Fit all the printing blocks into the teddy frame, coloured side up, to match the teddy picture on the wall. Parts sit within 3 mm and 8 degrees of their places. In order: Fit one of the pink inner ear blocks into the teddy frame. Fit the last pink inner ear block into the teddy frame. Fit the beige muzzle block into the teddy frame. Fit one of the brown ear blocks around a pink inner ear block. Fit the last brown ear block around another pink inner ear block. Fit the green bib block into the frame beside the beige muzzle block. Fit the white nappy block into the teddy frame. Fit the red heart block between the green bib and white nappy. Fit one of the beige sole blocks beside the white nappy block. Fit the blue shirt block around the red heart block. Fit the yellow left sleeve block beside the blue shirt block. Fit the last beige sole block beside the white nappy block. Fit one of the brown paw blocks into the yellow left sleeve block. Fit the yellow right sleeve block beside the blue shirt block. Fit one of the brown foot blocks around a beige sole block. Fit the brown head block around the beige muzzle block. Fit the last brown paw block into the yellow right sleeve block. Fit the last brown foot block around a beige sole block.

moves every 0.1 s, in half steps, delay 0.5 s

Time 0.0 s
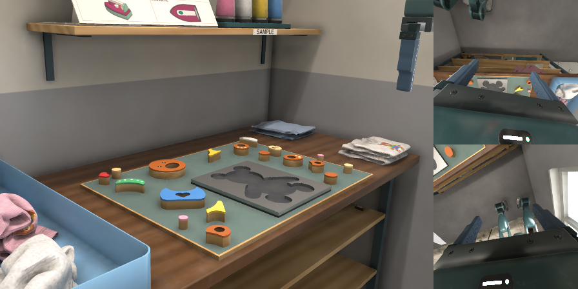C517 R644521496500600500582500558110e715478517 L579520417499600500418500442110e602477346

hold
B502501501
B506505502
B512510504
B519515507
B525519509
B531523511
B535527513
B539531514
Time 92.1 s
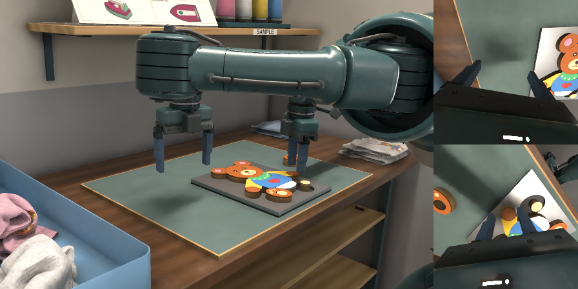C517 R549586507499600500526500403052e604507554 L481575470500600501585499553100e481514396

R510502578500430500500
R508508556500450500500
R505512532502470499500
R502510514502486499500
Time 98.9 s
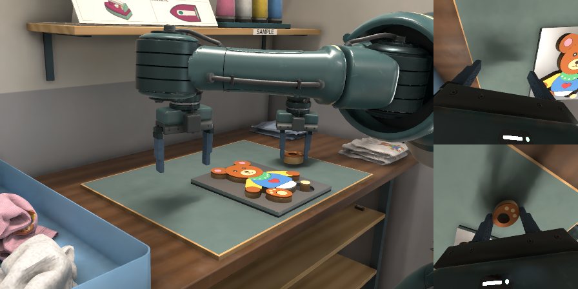C517 R554588541500600501600500494055e623509561 L481575471500600501585499553100e481514396

R494500400499410498500
R495500397499410498500
R494500395500408500500
R493500398500410500500
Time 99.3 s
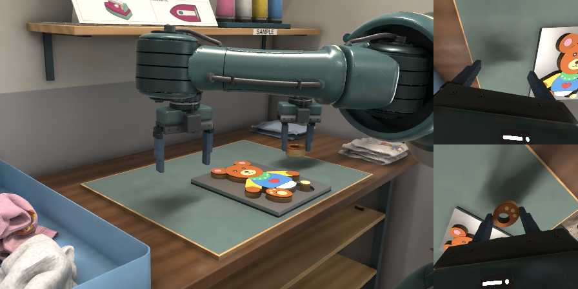C517 R554583531499600501598500522055e620507560 L481575471500600501585500553100e481514396

R494500408498418501500e437498470
R496502422498430501500e445496470
R496504445500450500500
R498504465500470500500
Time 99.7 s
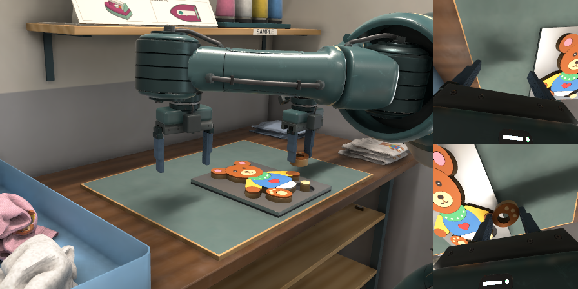C517 R553583509500600501562499579055e607506556 L481575471500600501585500553100e481514396

R499502484498486501500
hold
hold
R500506500500500500500
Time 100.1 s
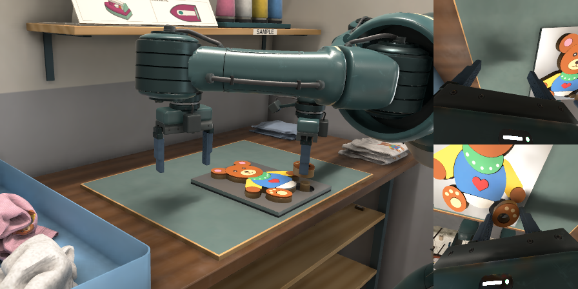C517 R552583493499600501515499599055e595506550 L481575470500600501585500553100e481514396

R501512502500500500490
R501514502500500500490
R499512502500500500490
R500510500
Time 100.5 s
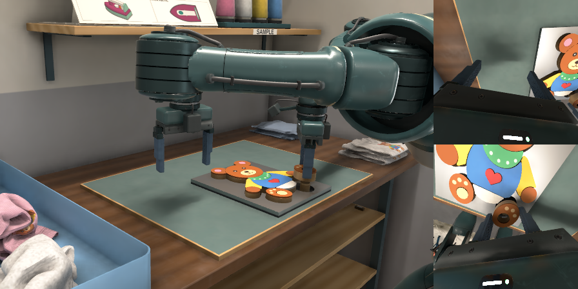C517 R552583490499600500508500600055e594506549 L481575471500600501585500553100e481514396

R500508500
hold
R500502500
hold
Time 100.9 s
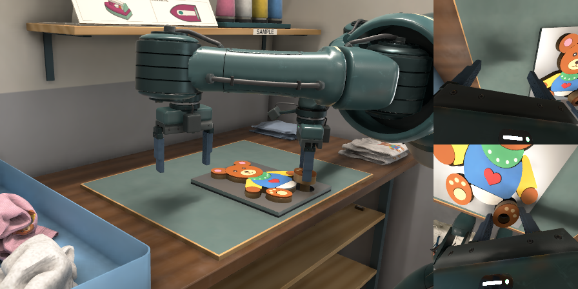C517 R552586491499600500508500600055e594508549 L481575471500600501585499553100e481514396

hold
R500496500
R500490500
R500488500
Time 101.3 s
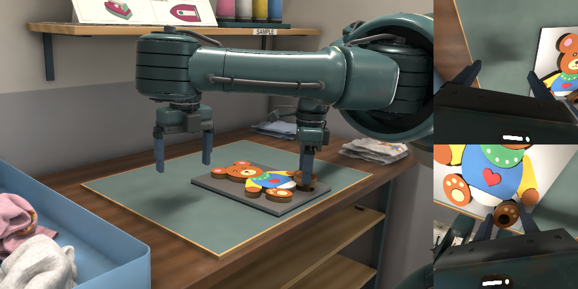C517 R552587491499600500508500600054e594509549 L481575471500600501585499553100e481514396

R500488500
hold
hold
hold
R498500501502510499500
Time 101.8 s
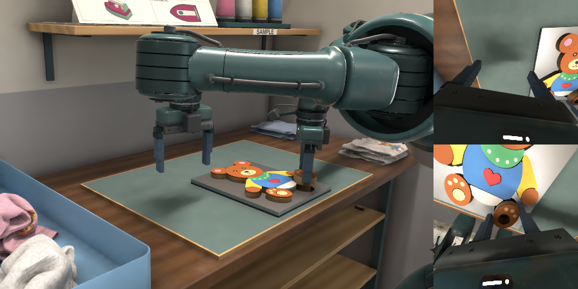C517 R552586491499600500508500600054e594508549 L481575471500600501585499553100e481514396

R496502501502518499500
R496506501502514499500
R500510500
R500510500
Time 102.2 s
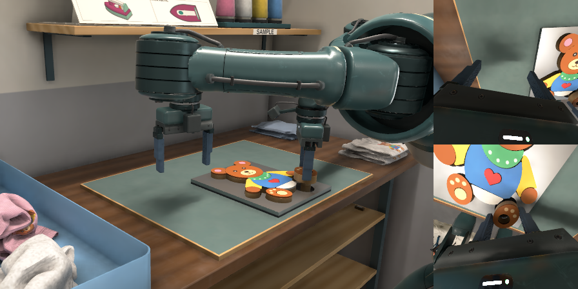C517 R552585491499600500508500600054e594507549 L481575471500600501585499553100e481514396

R499508498
hold
R500502500
hold
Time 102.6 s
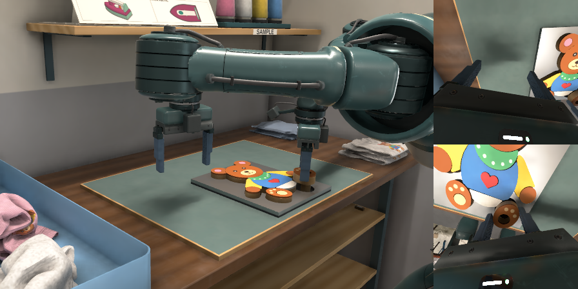C517 R551586491500600501517499599054e593508548 L481575471500600501585499553100e481514396

hold
R500506500498500501500
R500512500
R500514500498500501500
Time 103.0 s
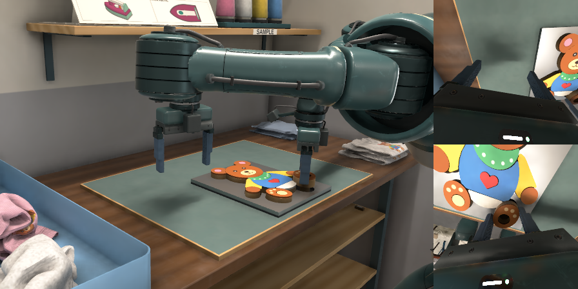C517 R551587491500600501517499599054e593509548 L481575471500600501585499553100e481514396

R500514500
R500514500
R500512500
R499508498
hold
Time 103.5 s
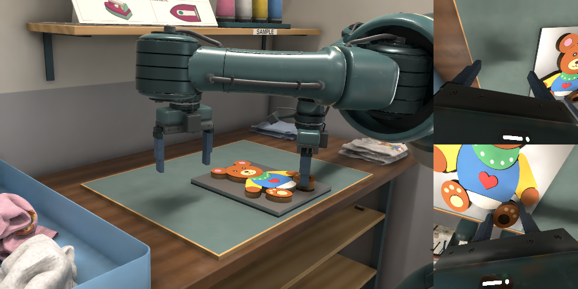C517 R551589491499600500517500599054e593510549 L481575471500600501585499553100e481514396

R500500500
hold
R500500500500500500510
R500500500500500500507
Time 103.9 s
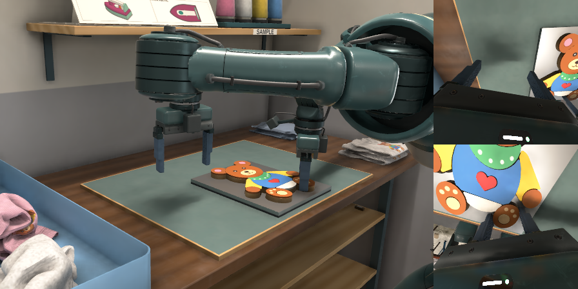C517 R551592491499600500517500599054e593512549 L481575471500600501585499553100e481514396

hold
hold
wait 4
R500496500
R500484500
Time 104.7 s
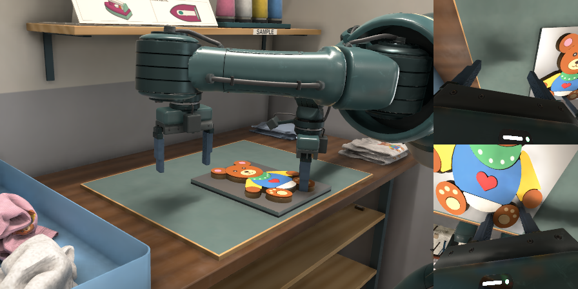C517 R551592491499600500517500599057e593512549 L481575471500600501585499553100e481514396

R500468500
R501446502
R504430507500504500500
R512440521500510500500
R522460539499518498500
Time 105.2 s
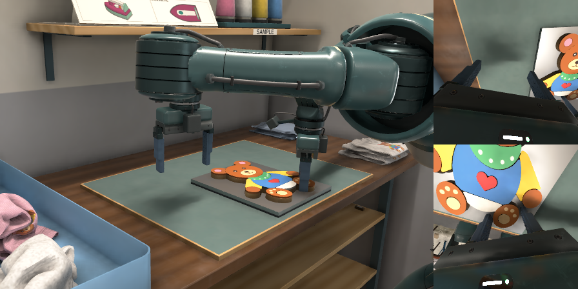C517 R551591491499600500517500599061e593511549 L481575471500600501585499553100e481514396

R532480561499526498500e565482529
R543494577500534500500
R548500586500538500500
R549502590500540500500
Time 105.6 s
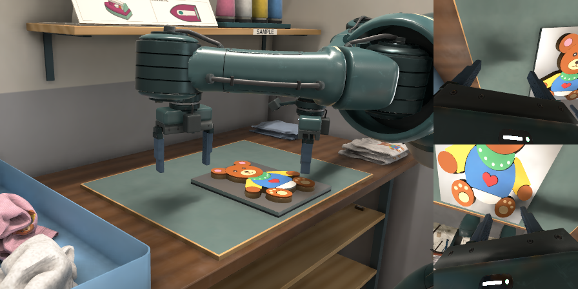C517 R552578493499600500520500598061e597504551 L481575470500600501585499553100e481514396

R544500581500536500500
R537500570502530499500
R527500550501522498500
R517500528500514500500
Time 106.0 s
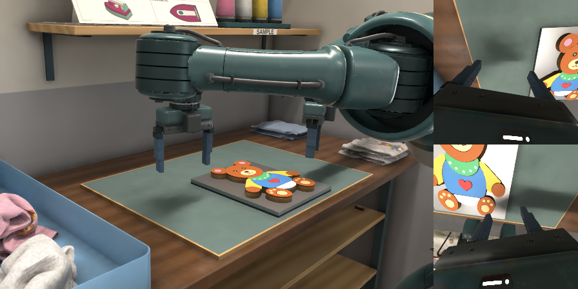C517 R559575506499600500539501592061e609502556 L481575470500600501585499553100e481514396

R508500514500506500500
hold
hold
hold
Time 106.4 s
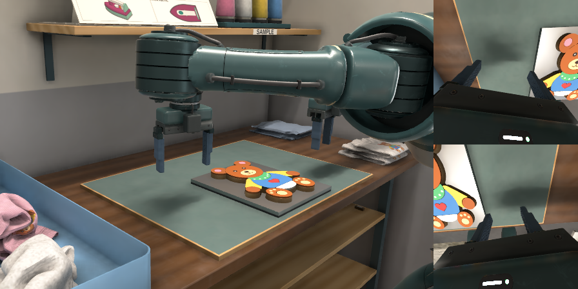C517 R568575522499600500560501580061e629504561 L481575471500600501585499553100e481514396

hold
hold
hold
hold
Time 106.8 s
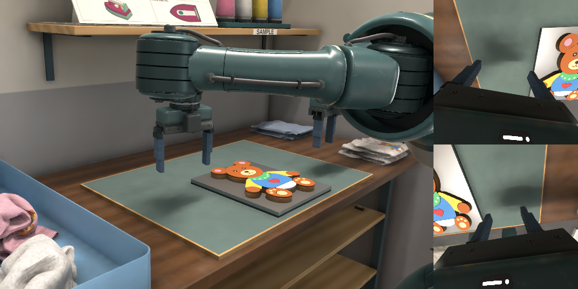C517 R569575525499600500564501577061e634504561 L481575471500600501585499553100e481514396

hold
hold
hold
hold
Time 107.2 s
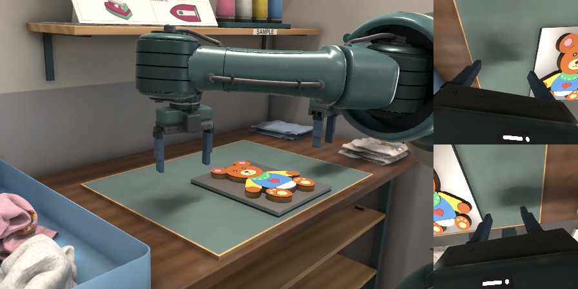C517 R569575525499600500564501577061e634504561 L481575471500600501585499553100e481514396

hold
hold
hold
hold
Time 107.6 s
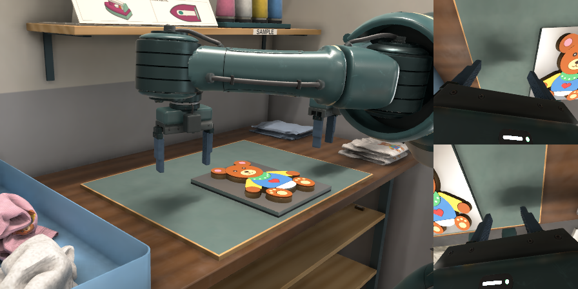C517 R569575525499600500564501577061e634504561 L481575471500600501585499553100e481514396

done
